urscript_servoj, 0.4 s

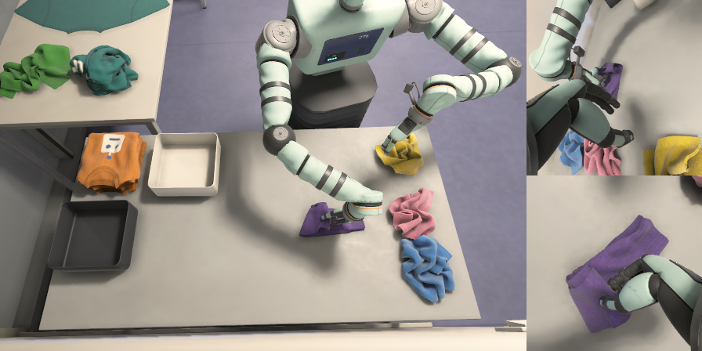R joints 85 36 -72 63 114 -117 9, 578 -205 809, -21 -76 -61, 16 59 -79, 5, tips 14 28 105, 18 46 106, 4 45 105. L joints 77 51 -50 122 102 -90 47, 439 40 932, -4 8 -100, -45 89 8, 39, tips 12 -14 104, 18 -65 105, 3 -65 105. Torso joints 176. Base. Camera 831 -449 1797, -42 8 -91, 26 96 -3
servoj([1.4861, 0.6268, -1.2521, 1.0950, 1.9820, -2.0387, 0.1549]) # right
rq_move(239) # right
set_thumb([0.014, 0.028, 0.105]) # right
set_index([0.018, 0.046, 0.106]) # right
set_middle([0.004, 0.045, 0.105]) # right
servoj([1.3448, 0.8863, -0.8679, 2.1291, 1.7770, -1.5672, 0.8261]) # left
rq_move(133) # left
set_thumb([0.012, -0.014, 0.104]) # left
set_index([0.018, -0.065, 0.105]) # left
set_middle([0.003, -0.065, 0.105]) # left
set_torso([0.176])
set_base([0.000, 0.000, 0.0000])

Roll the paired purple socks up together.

servoj([1.4830, 0.5764, -1.2666, 1.0574, 1.9420, -2.0350, 0.1219]) # right
rq_move(255) # right
set_thumb([0.015, 0.048, 0.098]) # right
set_index([0.017, 0.033, 0.101]) # right
set_middle([0.004, 0.039, 0.102]) # right
set_base([0.000, 0.000, -0.0001])
